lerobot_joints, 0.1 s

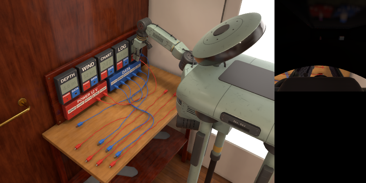R joints 64 101 -77 61 94 -94 -2, 806 -348 985, 22 0 -98, 1 -100 0, 14. Torso joints 621. Base. Camera -122 811 1832, 50 -62 -61, -78 -62 0
{"j1.pos": 64.4, "j2.pos": 101.2, "j3.pos": -76.5, "j4.pos": 60.7, "j5.pos": 94.2, "j6.pos": -94.3, "j7.pos": -2.5, "grip.pos": 11, "t1.pos": 620.7, "forward.pos": 0.0, "left.pos": 0.0, "turn_left.pos": 0.0}

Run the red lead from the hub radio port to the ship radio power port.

{"j1.pos": 65.0, "j2.pos": 101.0, "j3.pos": -76.3, "j4.pos": 61.6, "j5.pos": 94.1, "j6.pos": -94.0, "j7.pos": -2.2, "grip.pos": 0, "t1.pos": 620.6, "forward.pos": 0.0, "left.pos": 0.0, "turn_left.pos": 0.0}
